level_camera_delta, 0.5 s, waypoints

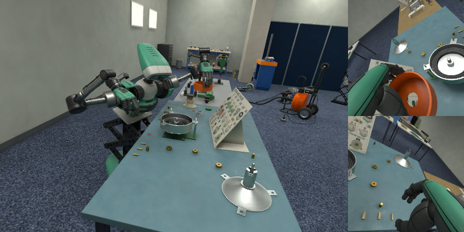R -185 390 980, 18 98 -2, 81 -16 -56, 44, tips 15 17 125, 24 76 125, 6 77 125, -10 40 66, -21 39 60. L 210 286 1329, 0 100 0, -14 0 99, 96, tips 17 24 117, 21 -109 122, 4 -109 125, -12 -106 122, -28 -101 104. Base. Camera 598, 3 37 93, 100 -8 0

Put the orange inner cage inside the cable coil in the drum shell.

R500500500500499500501t500500499i501500500l499500499 L410500410499517500500t496496501i500506502m500510501r501506501l500499500 B500500500
